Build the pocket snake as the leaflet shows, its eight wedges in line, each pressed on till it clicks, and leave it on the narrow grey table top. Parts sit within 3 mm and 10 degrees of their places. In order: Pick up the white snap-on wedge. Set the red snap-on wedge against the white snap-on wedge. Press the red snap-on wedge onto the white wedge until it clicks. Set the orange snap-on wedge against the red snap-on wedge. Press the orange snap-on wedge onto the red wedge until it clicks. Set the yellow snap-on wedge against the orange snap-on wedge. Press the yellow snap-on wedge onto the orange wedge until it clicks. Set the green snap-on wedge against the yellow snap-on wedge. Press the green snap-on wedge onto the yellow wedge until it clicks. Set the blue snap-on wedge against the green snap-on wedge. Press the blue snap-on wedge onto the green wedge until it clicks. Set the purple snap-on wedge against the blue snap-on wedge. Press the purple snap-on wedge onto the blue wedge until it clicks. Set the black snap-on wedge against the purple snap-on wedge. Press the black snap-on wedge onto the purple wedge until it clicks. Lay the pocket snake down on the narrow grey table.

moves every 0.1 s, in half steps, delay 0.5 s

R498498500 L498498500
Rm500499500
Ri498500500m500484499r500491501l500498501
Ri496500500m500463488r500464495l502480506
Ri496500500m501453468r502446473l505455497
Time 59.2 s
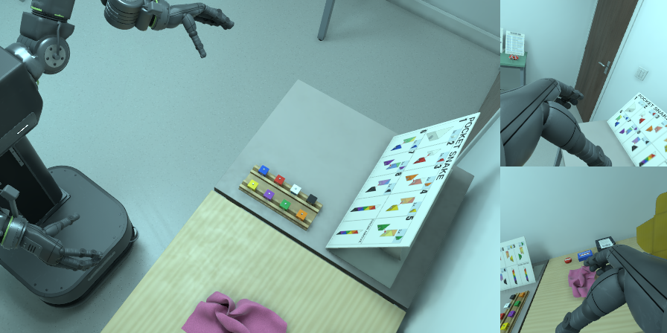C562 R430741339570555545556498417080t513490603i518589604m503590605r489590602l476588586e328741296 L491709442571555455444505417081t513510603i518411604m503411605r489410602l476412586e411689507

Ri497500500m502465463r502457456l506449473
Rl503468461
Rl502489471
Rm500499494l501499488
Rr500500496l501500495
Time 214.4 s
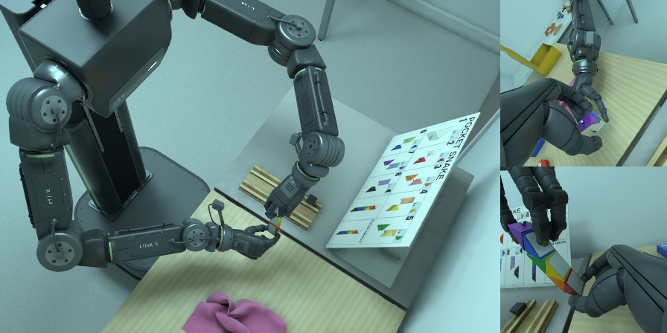C562 R528795363568552551569477432010t513523604i513553605m505538553r491536547l482535543e409766344 L532774372506600499578496563035t513484604i520437605m505436605r492466555l482468550e535727457

Rt500515496i502487496 Lt500496500i500505500m500505500
L498498502500500498500t500496500i500505500m500505500
Lt500496500i500505500m500505500
Lt500499500i500501500m500501500
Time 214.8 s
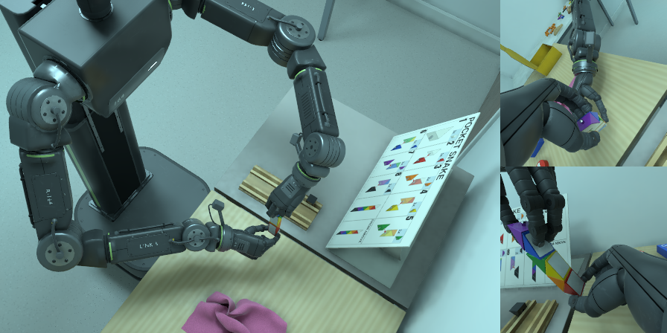C562 R528795363568552551569477432010t513523604i513553605m505538553r491536547l482535543e409766344 L532774372505600500578497563024t513480604i520443605m505443605r492466555l482468550e534727457

Lt500491498i500504499m500504498l500500499
Lt502480493i499509496m499509495r500500498l500500498
Lt503471487i498514494m499514492
Lt503472487i497515494m499515493r500500498l501500498
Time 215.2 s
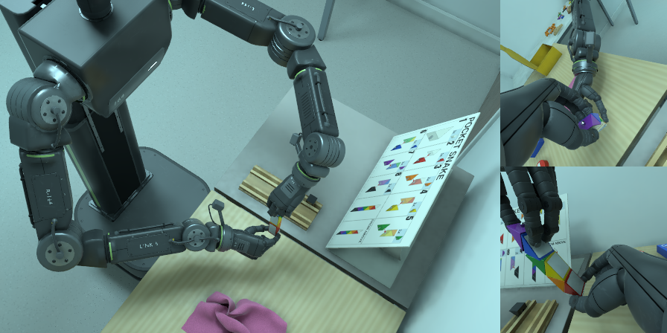C562 R528795363568552551569477432010t512523604i513554605m505538553r491536547l482535543e409766344 L531774372505600500578496563017t513477605i520447606m505447606r492466555l482468550e535727457

Lt503472487i497515494m499516492r500500498l501500498
Lt503473488r500500498
Li498516494r500500498l500500498
Lr500500498l500500498
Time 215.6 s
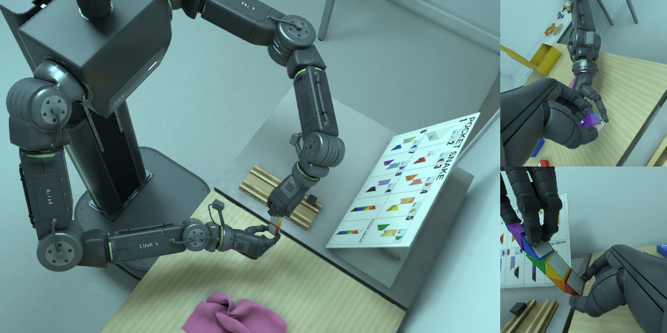C562 R528795363568552551569477431010t512524604i513554605m505538553r491536547l482535543e410766344 L531774372505600499578496563014t513474604i520448605m505447605r492466553l482468548e535727457

Lm501516493r500500498
Li499516494r500500498l500499498
Lr500499498
Lt502473488
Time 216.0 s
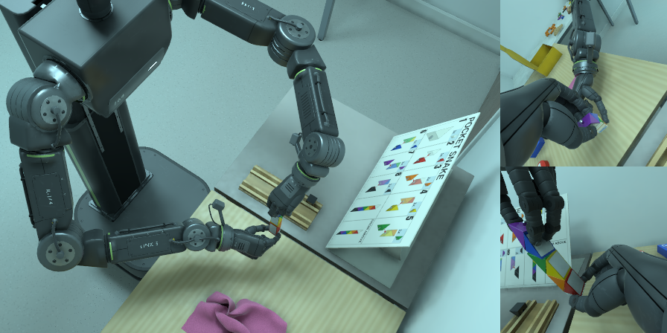C562 R529795363568552551569477431009t513524604i513554605m505538553r491536547l482535543e410767344 L531774372505600499578497563013t513473604i519448605m503447605r492466551l483467546e535727457

Lr500499499l500499499
Lr500499499
hold
Ll500499500
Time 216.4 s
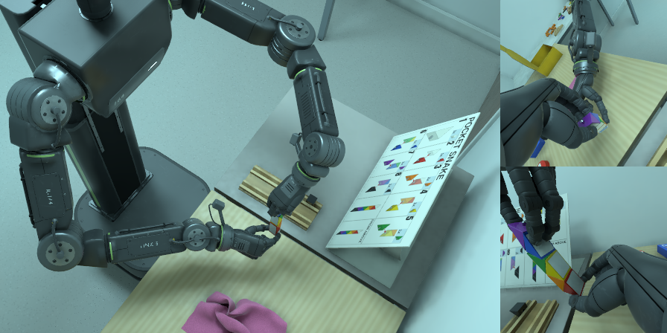C562 R529795363568552551569477431010t513523604i513554605m505538553r491536547l482535543e410767344 L531774372505600499578497563013t513473604i520448605m505447605r492466549l482467544e535727457

Lr499499499
Ll500499500
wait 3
Lt502479492i498512496m499512495
Lt500493498i499504499m500504499
L498500502502500500500t500501500i500499500m500499500
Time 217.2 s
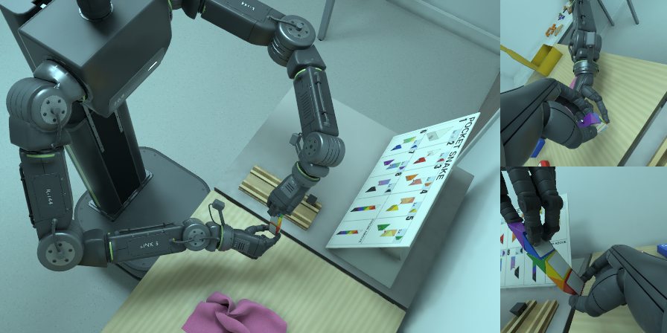C562 R529795363568552551569477431010t513523604i513554605m505538553r491536547l482535543e410767344 L531774372505600499578497563013t513473604i520449605m506447605r491464547l482465543e535727457

Lt500501500i500499500
Lt500501500i500498500m500498500
L498498502t500501500i500498500m500498500
Lt500505500i500495500m500494500r500501501l500501501
L501488504t500510500i500490500m500491500r500500503l500500502
L501478504t500508500i500492500m500493500r500501504l500501503
L499462504r501503504l501502505
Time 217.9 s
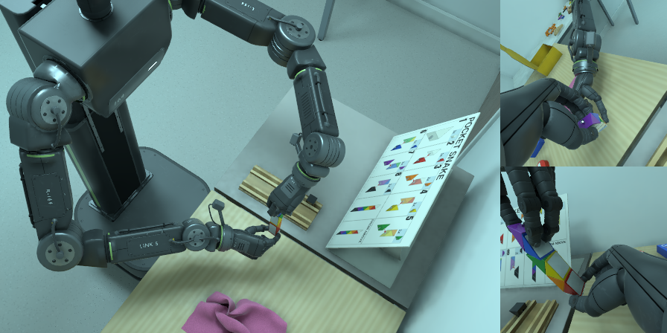C562 R528795363568552551569477431010t512524604i513554605m505538553r491536547l482535543e409767344 L531774372505600500578497563017t513476604i520446605m506445605r491464547l482465543e534727457

L497450505498500498500r501502504
L495452503l500500502e507468505
L494462501r500500502l500500501e505470497
L494478499r500500502l500500501e502480498
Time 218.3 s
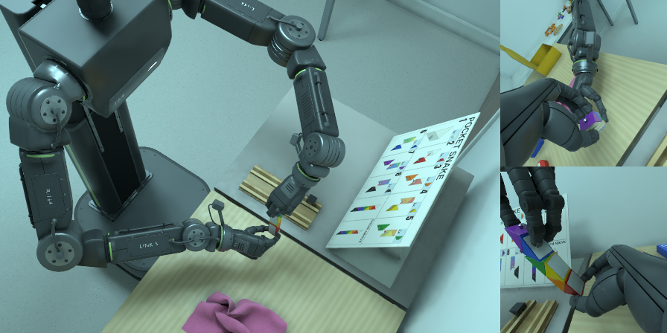C562 R528795363568552551569477432010t512524604i513554605m505538553r491536547l482535543e409766344 L532774372505600500578496563031t513482604i520439605m506438605r491464549l481465544e535726457

Rt503514495 L496490501l501501502e500492492
hold
hold
hold
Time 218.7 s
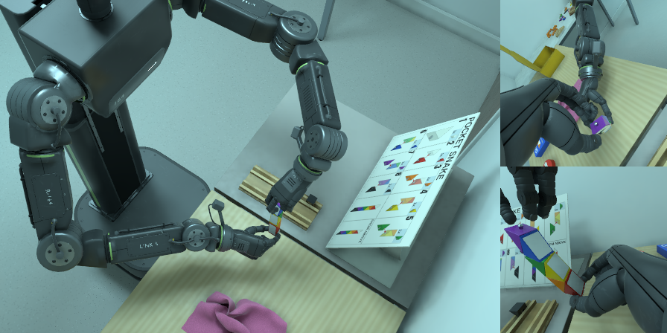C562 R528795363568552551569477432010t512524604i513554605m505538553r491536547l482535543e409766344 L531765372506600499578496563036t513485604i520436605m506436605r492466554l482467548e536721458

hold
hold
Lt499501500i499499500m500501500
Lt499506501i498492501m499509496
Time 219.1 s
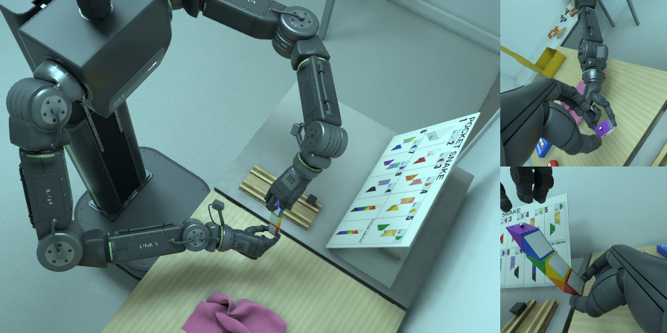C562 R528795363568552551569477432009t513524604i513554605m505538553r491536547l482535543e409766344 L531764372506600499578496563036t513485604i520436605m506436605r492467555l482468550e536720458

Lt499515501i496484501m498519483
Lt500521500i495481500m499524467
Lt501519498i495484498m501517463
Li496490497m501508478
hold
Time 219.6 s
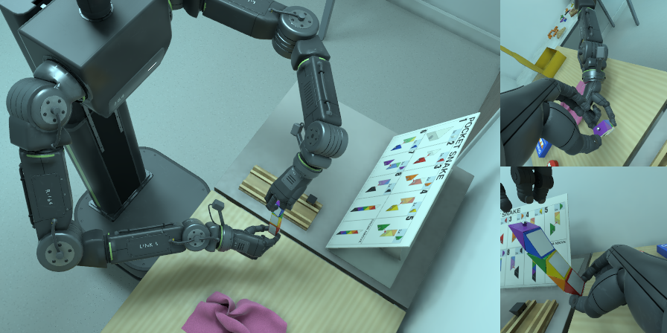C562 R528795363568552551569477432009t513524604i513554605m505538553r491536547l482535543e409766344 L531764372506600499578496563039t512488605i519432606m505442603r492467555l482468550e536720458

Lm500500496
Lt500501500
hold
hold
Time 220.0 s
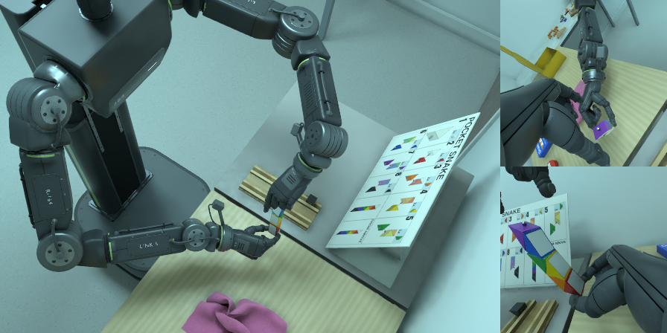C562 R528795363568552551569477432009t513524604i513554605m505538553r491536547l482535543e409766344 L531764372506600499578496563057t513508604i514413605m505463566r492467555l482468550e536720458

hold
L504498507500492502500t500495501i500506500
L511498512499484504500t500489501i500512500
L524500524500470508500t500487501i500512500
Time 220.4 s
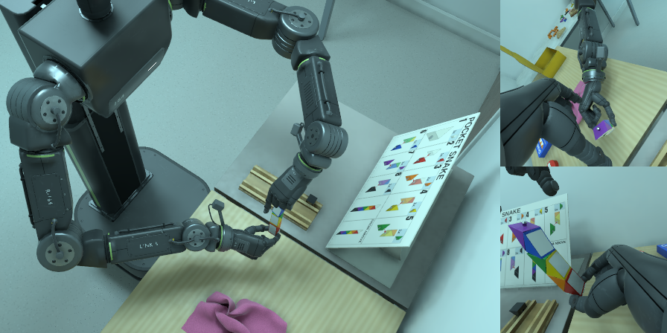C562 R528795363568552551569477432009t513524604i513554605m505538553r491536547l482535543e409766344 L531764372506600499578496563059t513511603i513414605m505463562r492467555l482468550e536720458

L536500535499456513500t500490500i500511500
L549498545498438517500t500491499i500513500
Rt501513496i503486495 L556498551496426519500t500490500
L559498555497418523500t500489500i500505500e512500594
L557500555497414523500t500498500i500503500e508494592
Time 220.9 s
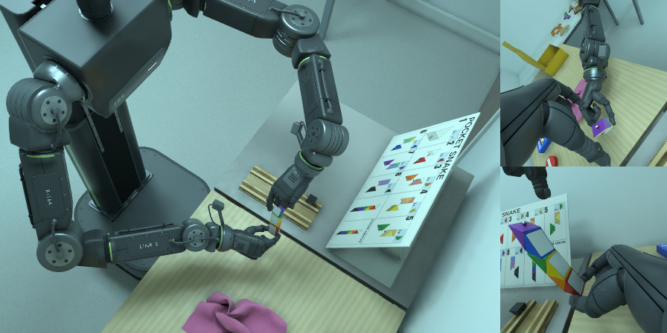C562 R528795363568552551569477432009t513524604i513554605m505538553r491536547l482535543e409766344 L534764374503600499570499571041t513499605i513426605m505463562r492467555l482468550e537721461

L557504555495414524500t500489499i501513498m500500499r500499499l500499498e504490591
L557512553495414524500t500499500i500501500m500500501r499500500l500499500
L555532554495414524500t500499500i499500500m500500501
L552556552497412525500t499500500i499494501m500500501r500500501l500500501
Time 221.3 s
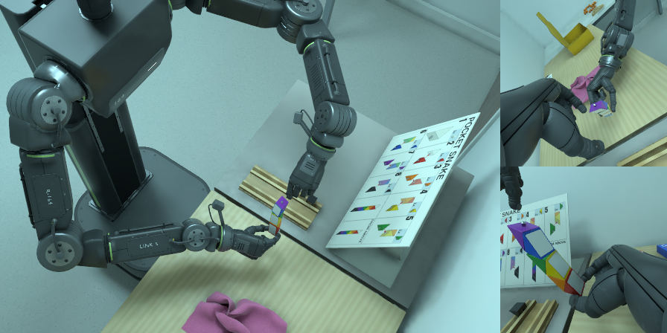C562 R528795363568552551569477432010t513523604i514554605m505538553r491536547l482535543e409766344 L542764382493600497538505592026t513489605i513437605m505463562r492467555l482468550e540722476

L544580544497412525500t500499500
L534592534497414523500
L519600522496420521500
L507602513496426519500
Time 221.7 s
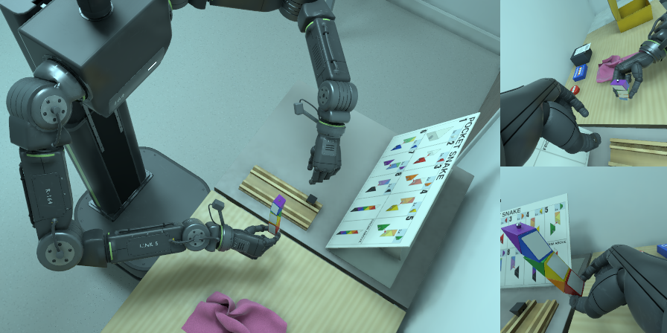C562 R528795363568552551569477432010t512523604i514554605m505538553r491536547l482535543e409766344 L552766390482598488486510599020t513484605i513441605m505464562r491466555l482467550e540721491

Rt503514496i501486496 L499600506497440515500
L496594501498456511500
L498572500499472506500
L496550501
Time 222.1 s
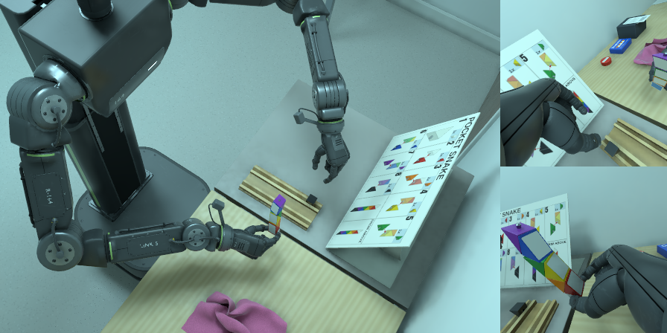C562 R528795363568552551569477432010t512523604i514554605m505538553r491536547l482535543e410766344 L559781397477594476438505578020t513483604i513438605m505463563r492466555l482467550e538726498

L498526500
hold
hold
hold
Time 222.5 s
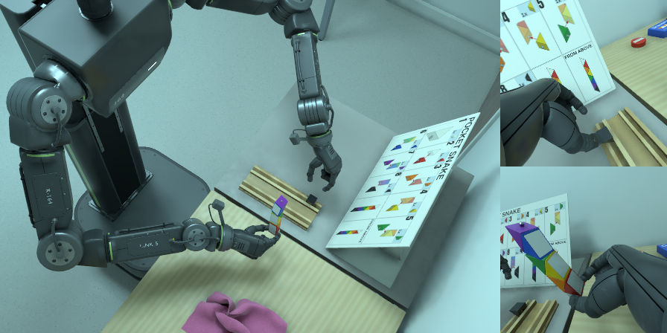C562 R528795363568552551569477432010t513523604i513554606m505538553r491536547l482535543e410766344 L559799397478592467417500556020t513483604i513438605m505463563r492466555l482467550e535737496

L497504497
L495512495e501500487
L494522489502502500500
L493530487
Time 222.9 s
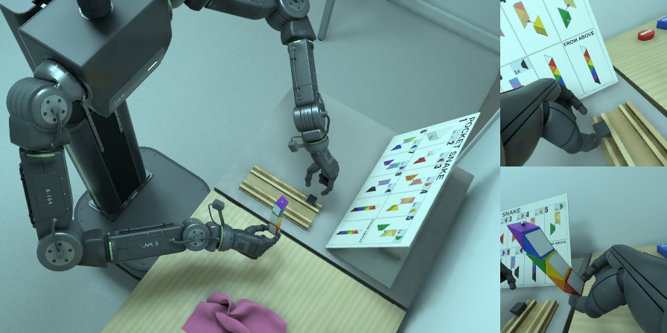C562 R528795363568552551569477432010t513523604i513554606m505538553r491536547l482535543e410766344 L559801397478592467416500555020t513483604i513438605m505463563r492466555l482467550e534739495

L490532484
L489534486
L490528490
L492524493t500497500i500503500
Lt500495500i500506500
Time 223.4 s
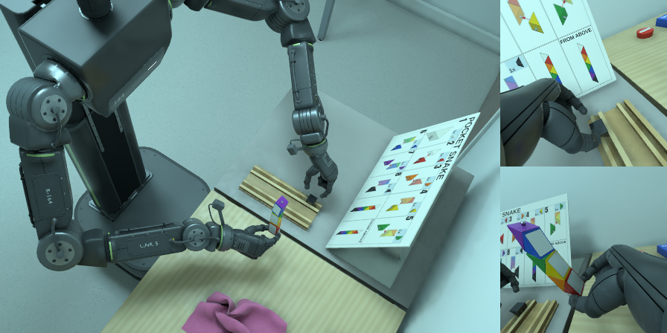C562 R528795363568552551569477432010t513523604i513554606m505538553r491536547l482535543e410766344 L558805395478592468417499555020t513483604i513438605m505463563r492466555l482467550e534739493

L498506498498500500500t500495500
Lt500495500i500506500
Lt500496500i500506500
Lt500496500i500502500
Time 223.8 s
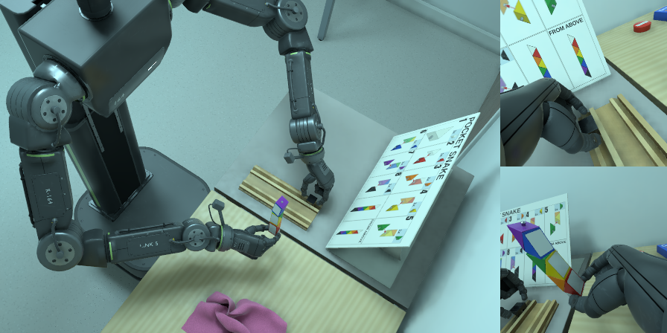C562 R528795363568552551569477432010t513523604i513554606m505538553r491536547l482535543e410766344 L557810393478592468417499555019t513483605i513439605m505463563r492466555l482467550e533743490

Lt500497499i501505498
Lt501492498i502510497m500500498r500500498l500500498
Lt501486496i502516495m500500497
Lt501485495r500500497
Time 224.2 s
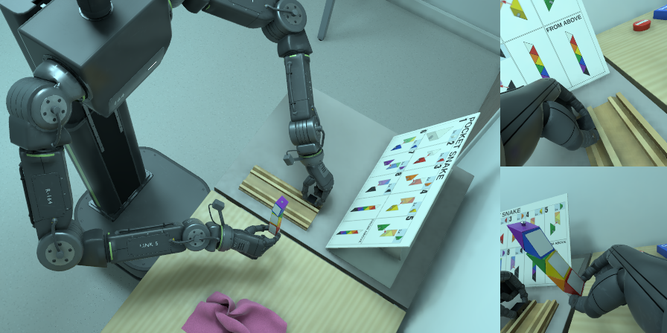C562 R528795363568552551569477432010t513523604i513554606m505538553r491536547l482535543e410766344 L557811393478592468417499555011t513477605i512444606m505464563r492466555l482467550e533744489

Lt501484495m500500497l501500498
Lr500500498
L496496501m500500497r500500498l501500498
R491498506500494498500 L496484501r500500498l500500498
R482498512501488496500 L498466500
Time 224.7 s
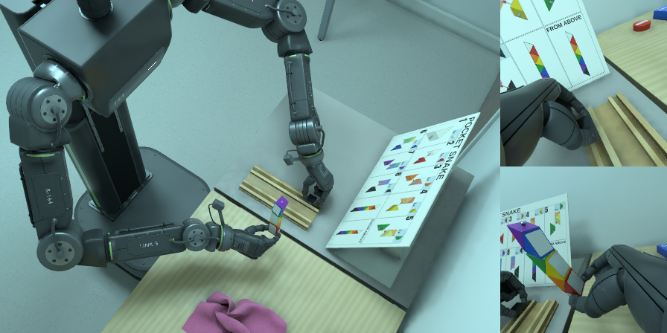C562 R528795363568552551569477432010t513523604i513554606m505538553r491536547l482535543e410766344 L557811393478592468417499555010t513477605i513447605m505463560r492466554l482467549e533744489

R468500521503480493500 L498436500m500500498r500500498l500500498
R457500528505472493500 L498408500500504498500
R450500533507466492500 L498386502497512495500e522440524
R448500536507462492500 L498376500495522489500i502515495m500500498r499499498l500499499
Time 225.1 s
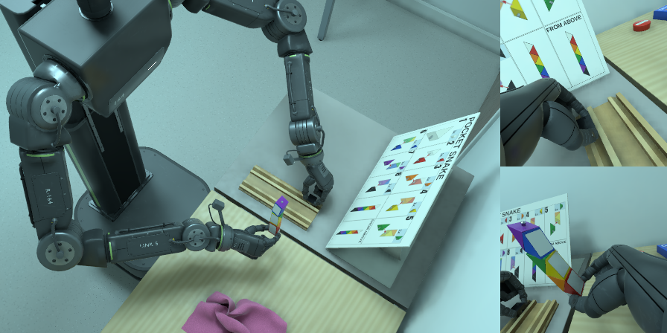C562 R528795363568552551569477432010t513523604i513554606m505538553r491536547l482535543e409766344 L557811393478592468417499555009t513477604i513446605m505463557r492466551l483467546e533743490

R448500536506462490500 L498372500492536481500
R450500535506464490500 L498370500489550476500
R459500529505470493500 L497372503485564470500m500499499r500499499l500499499
R470500521505478495500 L497376503482576465500
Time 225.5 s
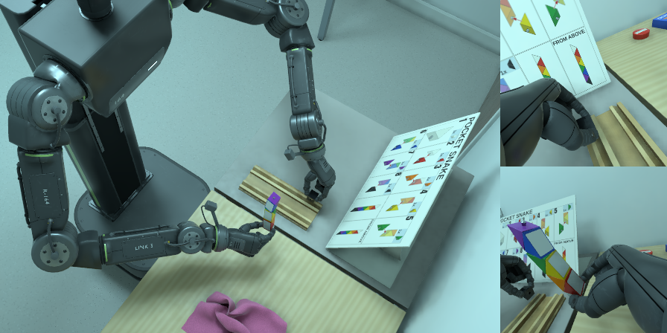C562 R522795368562548562578475442010t513523604i513554606m505538553r491536547l482535543e405764342 L557797393478592467418501557009t513476604i513446605m505463555r492466549l482467544e535737493

R482498512 L498396502479584460500
R491498506502494500500 L500420502478588458500
R497498503 L500450500476590456500
L498474500476592456500
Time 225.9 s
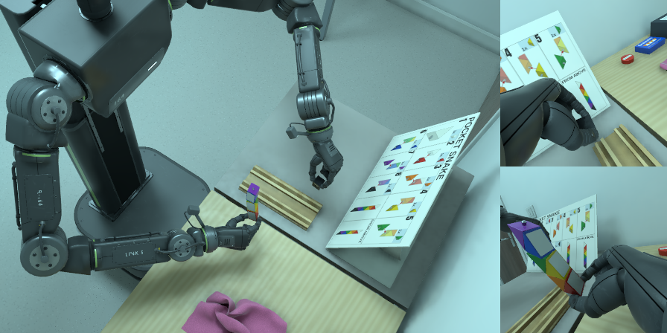C562 R513796374550543575587472459010t513523604i513554606m505538553r491536547l482535543e402762339 L557775393482593468437514576009t513476604i513446605m505463553r491465547l482466543e538725498

L496492501474594457500
L496498501474594457500
L484500499476592454500e502528436
L466500495476592454500e504512434
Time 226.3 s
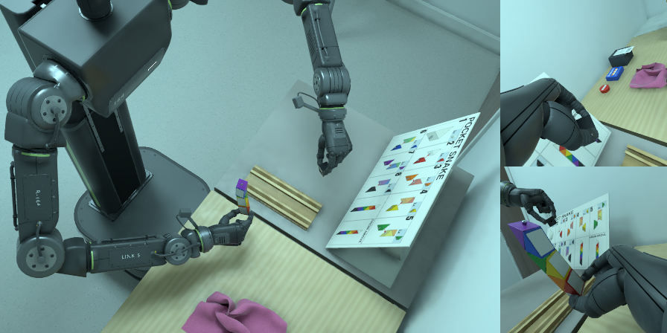C562 R511795376546542578589472463010t513523604i513554606m505538553r491536547l482535543e402761338 L557761393487593465480532593010t513476604i513446605m505462553r492465547l482465543e538721501

L439500491478592454500
L413500484478594456500
L393500480480592453500e507482445
L383500478480592455500e511456446
